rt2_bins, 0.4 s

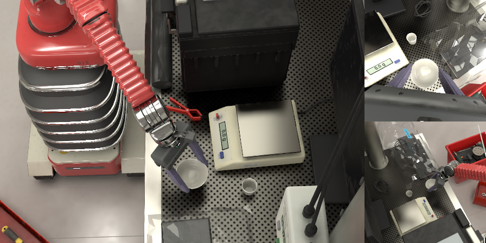R 636 459 93, 27 37 -89, 82 -58 0, 85. Camera 1271 473 1696, -45 -2 -89, 2 100 -4

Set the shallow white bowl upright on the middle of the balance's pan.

0 123 135 144 128 128 131 109
